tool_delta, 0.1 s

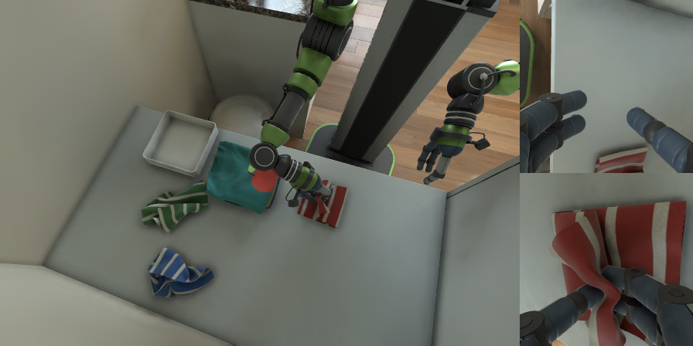R 141 797 238, 49 85 -20, -79 53 31, 0, tips 0 -9 144, 12 5 146, -12 4 146. L 415 704 275, -12 91 -40, -26 -42 -87, 34, tips 0 26 145, 12 -25 147, -12 -25 147. Base. Camera 831, -5 93 37, 100 5 0

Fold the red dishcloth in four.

R501505498500500500511t500496502i500508501m500509501 L500500500500500500501t500500500i500500500m500500500 B500500500
